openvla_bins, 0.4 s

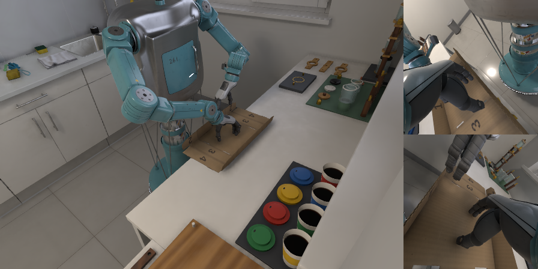R 115 5 1137, 9 77 63, 86 -38 35, 68, tips 15 6 124, 21 89 125, 4 90 125. L 111 -132 1204, 21 67 71, 68 -62 39, 62, tips 15 -9 125, 21 -84 125, 2 -88 126. Base. Camera 743, -7 -77 -63

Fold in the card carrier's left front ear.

128 128 128 128 128 128 171 128 127 128 128 128 128 128 128 128 136 83 177 109 103 127 160 128 128 128 128 128 128 130 131 127 128 128 128
